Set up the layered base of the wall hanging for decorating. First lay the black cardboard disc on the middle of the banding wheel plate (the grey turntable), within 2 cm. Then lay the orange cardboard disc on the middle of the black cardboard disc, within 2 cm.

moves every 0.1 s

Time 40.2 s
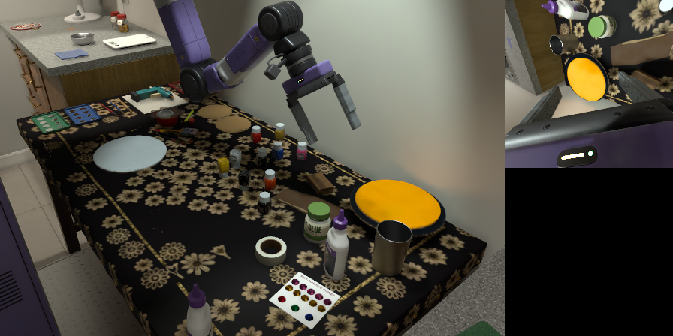C532 R550608452544582464436557552110e471602525

hold
hold
hold
hold
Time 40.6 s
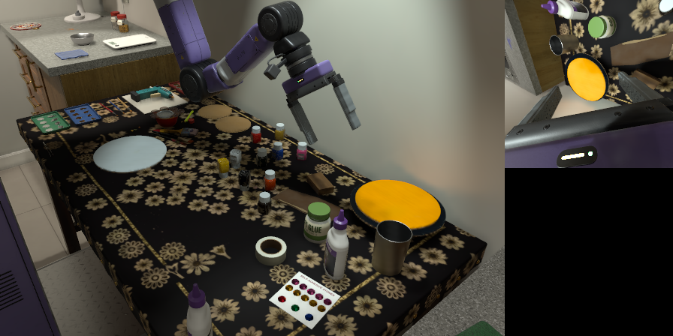C532 R550608452544582464436557552110e471602525

done
